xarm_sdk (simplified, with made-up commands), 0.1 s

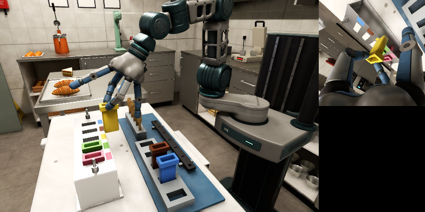R 628 -108 1070, 57 -9 -82, 16 99 0, 26, tips 0 -22 156, 106 0 152, 0 22 157, -108 0 151. Base. Camera 776 420 1297, -48 -77 -41, -85 53 0
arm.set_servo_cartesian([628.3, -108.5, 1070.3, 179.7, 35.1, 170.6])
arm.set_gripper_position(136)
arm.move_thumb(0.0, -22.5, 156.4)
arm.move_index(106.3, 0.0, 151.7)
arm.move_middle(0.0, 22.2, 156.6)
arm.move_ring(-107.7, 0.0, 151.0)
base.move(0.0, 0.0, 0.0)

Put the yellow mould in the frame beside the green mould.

arm.set_servo_cartesian([674.7, -115.3, 1071.5, 179.5, 35.8, 170.5])
arm.set_gripper_position(58)
arm.move_thumb(0.0, -14.2, 152.9)
arm.move_index(102.7, 0.0, 153.6)
arm.move_middle(0.0, 8.6, 150.3)
arm.move_ring(-105.5, 0.0, 152.3)
